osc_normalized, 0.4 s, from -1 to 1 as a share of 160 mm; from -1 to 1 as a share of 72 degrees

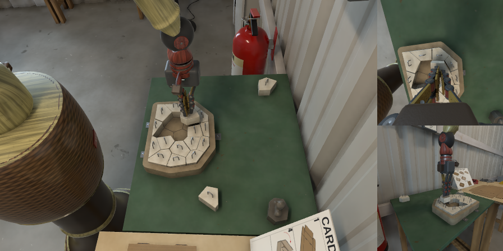R 510 16 98, 0 0 -100, 94 -35 0, 3. Base. Camera 436 -567 780, 7 60 -80, 97 -23 -9

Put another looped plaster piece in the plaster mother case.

[0.005, -0.012, -0.006, 0.000, 0.000, 0.000, 1.00, 0.000, 0.000, 0.000]
